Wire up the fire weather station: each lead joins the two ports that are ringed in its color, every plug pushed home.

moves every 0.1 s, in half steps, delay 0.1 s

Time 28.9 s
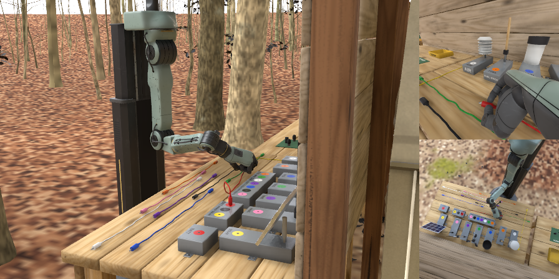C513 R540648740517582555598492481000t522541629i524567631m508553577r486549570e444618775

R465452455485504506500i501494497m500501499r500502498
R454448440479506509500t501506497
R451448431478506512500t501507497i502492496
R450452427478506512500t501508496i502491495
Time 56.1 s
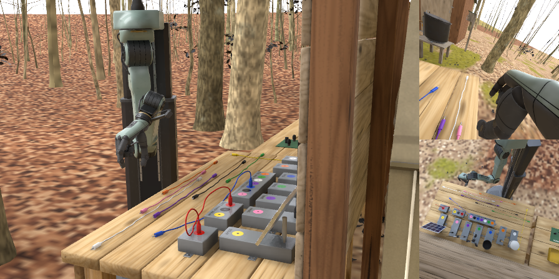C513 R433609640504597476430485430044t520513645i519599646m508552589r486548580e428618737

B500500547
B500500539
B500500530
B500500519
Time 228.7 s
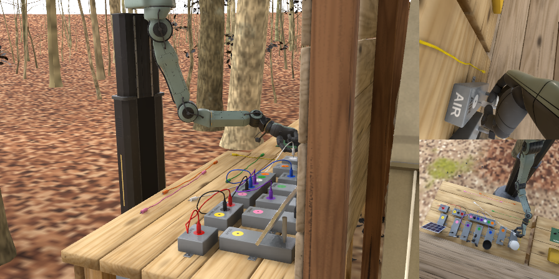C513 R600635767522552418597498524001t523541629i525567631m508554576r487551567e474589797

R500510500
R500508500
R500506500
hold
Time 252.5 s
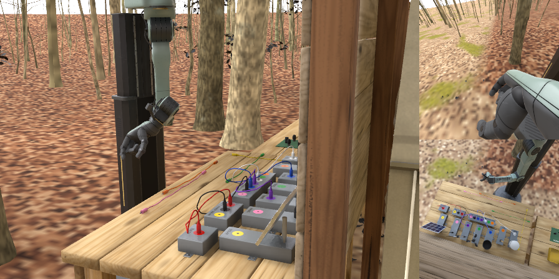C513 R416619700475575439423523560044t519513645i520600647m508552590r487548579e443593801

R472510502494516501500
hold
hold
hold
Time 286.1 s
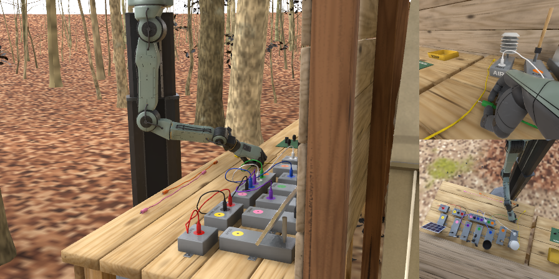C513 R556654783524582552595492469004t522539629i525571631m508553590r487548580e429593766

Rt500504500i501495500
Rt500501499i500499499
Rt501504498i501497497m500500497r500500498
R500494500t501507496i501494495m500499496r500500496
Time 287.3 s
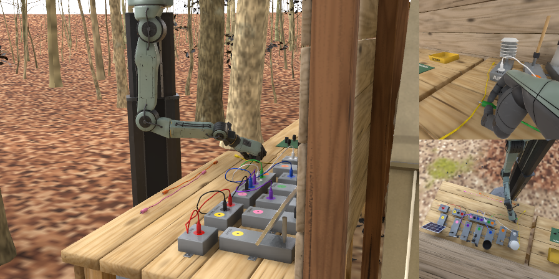C513 R556648783524582552595492469000t523541628i524568631m508553579r487549571e428593766

R500480500496498499500
R500456498489494496500
R500428490479488493500r500501499
R503410481470482488500
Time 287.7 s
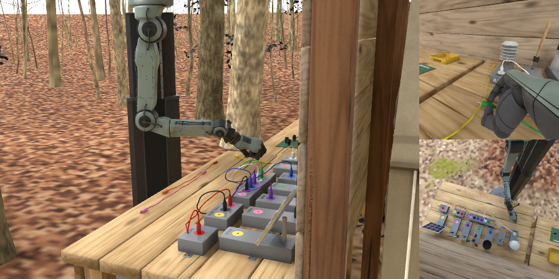C513 R556644783524583550595489471001t522540628i525567631m508554577r487550568e427593766

R506402473468480487500t501505498i501494497
R505404467468482489500t501506498
R506406459468482489500t500507497i501493496
R507410452468482489500t501508497i502492496
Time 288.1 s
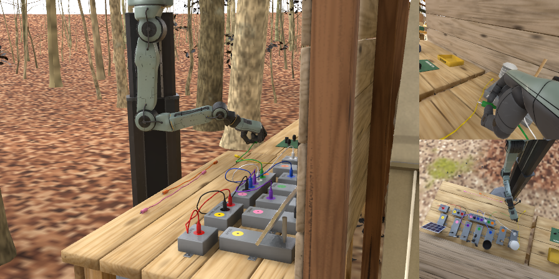C513 R557623777526591532596476488001t523540628i525567631m508554576r486551568e428593766

R508414448466484491500t501509496i502491495
R509416444466484491500t501510496i502490495m500501499
R509422438466484491500
R510428434466484491500
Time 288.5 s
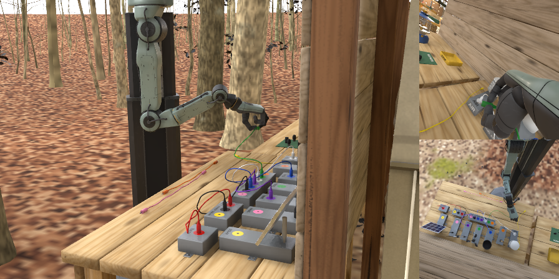C513 R558604764531594512595468508001t523541629i525567631m508554576r486551568e435593766

R511432427466484491500
R510438424466484491500
R509448418466486491500t501509496i501491495
R511456413467486493500t501508496
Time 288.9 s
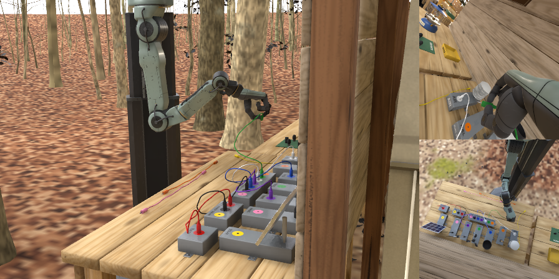C513 R560589748537592491590467528001t523541629i525567631m508555576r486551568e446593763

R512466411467486493500t501505497i501494496r500501499
R512476407464488491500t500504498i501495497
R511490403465488493500t500505498
R511502403465488493500
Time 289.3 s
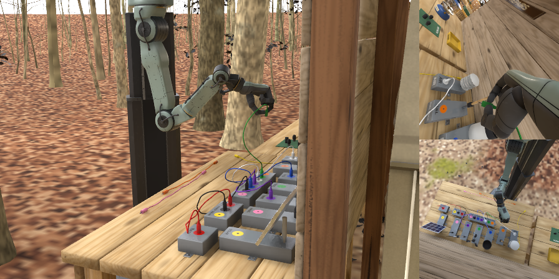C513 R563581727544585472584471546001t523540629i525567631m508555576r486552567e454592757

R512516405463488494500
R512528405463490494500i501494496r500500501
R510540409463490494500t501507497i502493496
R511550413463490494500t501508496i502492495
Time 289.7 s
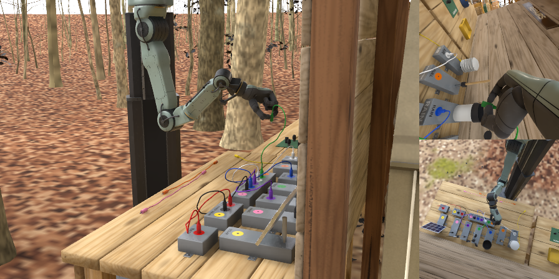C513 R565583705551573455578482560001t522540629i525567631m508555576r486552567e456591752

R510562420465492495500t501509496
R509570426467492497500t501510495i501491494
R508576432475494498500t501510496
R508580436486498498500
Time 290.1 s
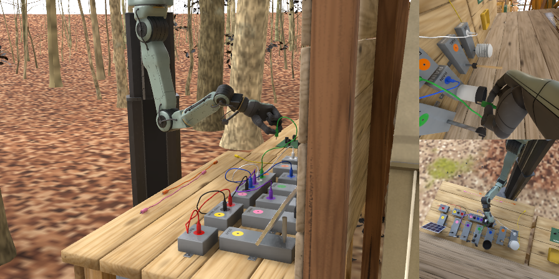C513 R568596686557558442573497568001t523540629i525567631m508555576r486552568e455591750

R507584442
R506588448
R504594459500500500500
R503596469
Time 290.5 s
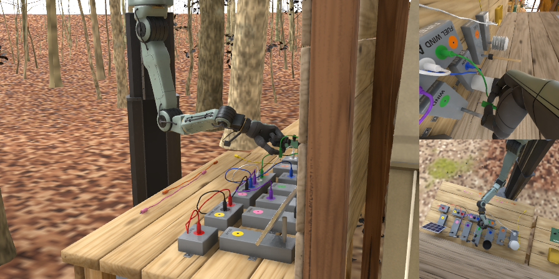C513 R569614672558553439572501569001t523540629i525567631m508555576r486552568e457590746

R503584479t501511495i502490494
R503564491
R500538500
R498514502
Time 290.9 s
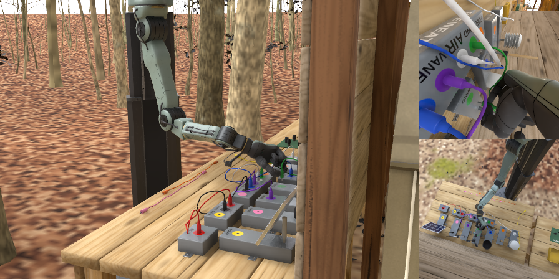C513 R570632667558553439572501569001t522541629i525567631m508555576r486552568e459588742

Rt501510496i502490495
Rt500507497i501493497r500500499
Rt500505498i501495497
R500504502
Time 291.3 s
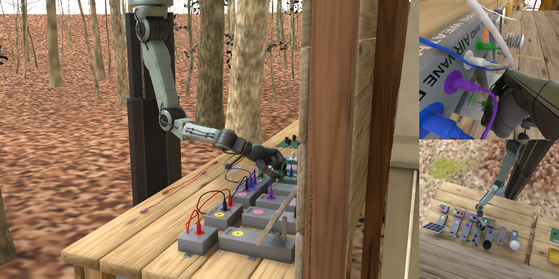C513 R569633667558553439572501569001t522541629i524567632m508555576r486552567e459588742

R501508504500500498500
R499510504r500499501
R498510502
R500510500
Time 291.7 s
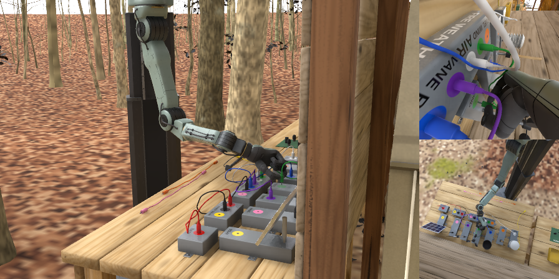C513 R570635667559553439572500569001t522541629i524567631m508555576r486552567e459588742

R500508500
R500506500
hold
hold
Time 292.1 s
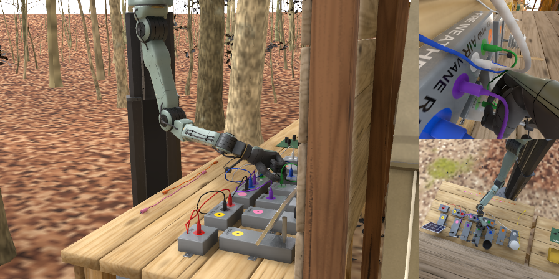C513 R570636667559553439572500569001t522541629i524567631m508555576r486551568e459588742

Rt501506498i501493497
Rt501507497m500499501
R500504498514500500500t501512495i502489494m500499502r500500501
R499506496530500499500t503518491i504483489
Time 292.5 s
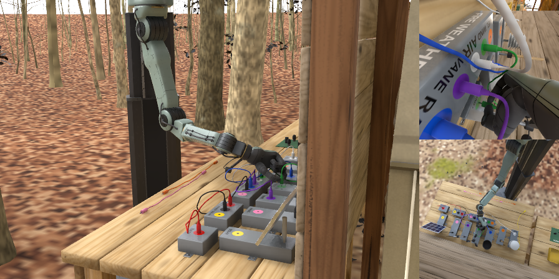C513 R570637667559553439572500569001t522541629i524567632m508554576r486551568e459588742

R499506496536502500500t504523487i505478485
R499506496536502500500t505525486i506476483m500500499
R500510500524500500500t505527484i506475481r500500499
R502508500
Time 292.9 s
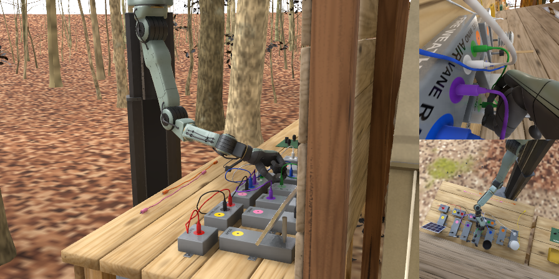C513 R569638667559566452573483567000t521541629i524567632m508554577r486551569e462586736

R500512502i506474481
R501518504502500500500
R501522504
R500524502
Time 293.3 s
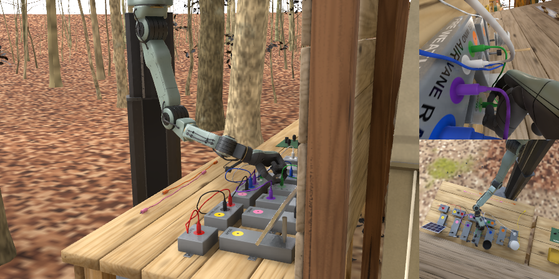C513 R569639667559567455573480566000t519542628i524568633m508554576r486551568e463585734

R500526502
R500524502
R500524502
hold
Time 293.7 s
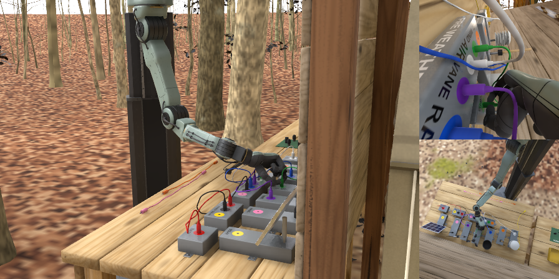C513 R569640667560567455572480566000t519543628i524568633m508554576r486551568e463585734

hold
hold
R500512502t507524487i506474481
R500504502500500500500t506515492i504484487m500500504r500499503
R500502500t504500500i500500495m500498509r500497508
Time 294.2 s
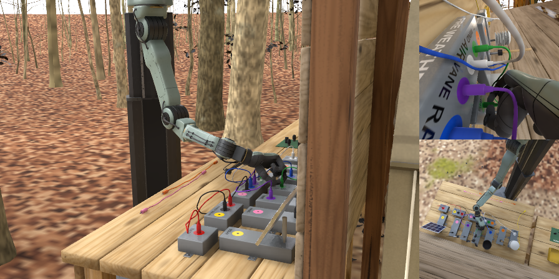C513 R569640667559567455572480566000t518543628i524568633m508554576r486551568e463585734

R500500502t504501501i500500498m500500509r500498507
R493494507505500503500t504497501i500504498m500500507r500499507
R484484515509500509500t502494501i499507500m500500505r500500505
R475470524514500514500t501490501i499510499m500500503r500500504
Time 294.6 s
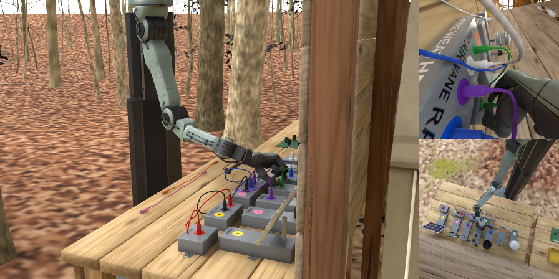C513 R569640668559568456573480566001t522542629i524570631m508553586r487549576e462586735

R467462534517500516500t500490501i499510500
R456454545514500514500t500490500i499510500
R451448548510502511500t499490500i499510500
R465440534509516507500t498490505i498510506
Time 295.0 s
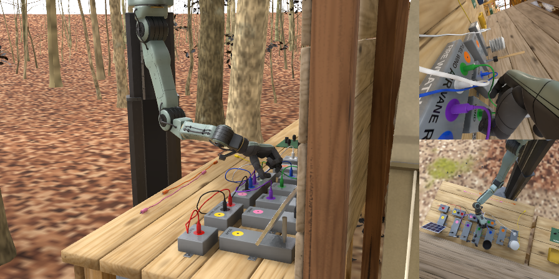C513 R561632675551578464575480563019t523530629i523583630m508553589r487549580e458588740

R482436515513530504500t495489511i497510511
R488436504514540502500t495487515i498508514
R484436499516548501500t498493510i499503508
R477434497518552497500i500502504
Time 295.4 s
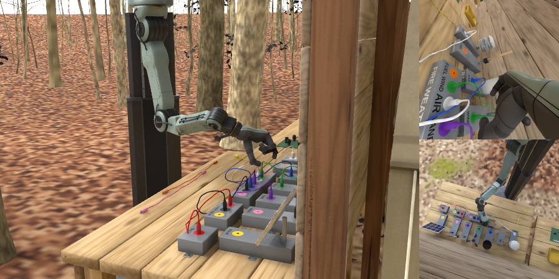C513 R555619680541583462587478545041t518515641i520597642m508553589r487549580e452591748

R471432496519552495500
R465434493519552493500t500501500
R462436490519554491500t501500500
R458442488521554489500t499500500
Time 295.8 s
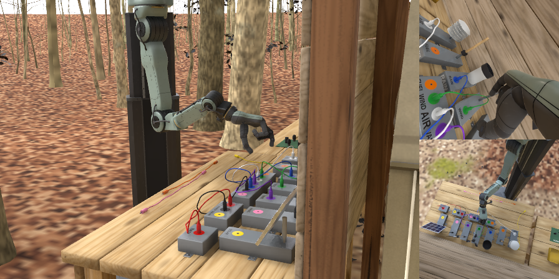C513 R548604679528588461596472505044t518513646i520599646m508553589r487549580e448592754

R453446487522552484500
R447450484522550482500t499500500
R443454483522550482500
R438460481524548482500
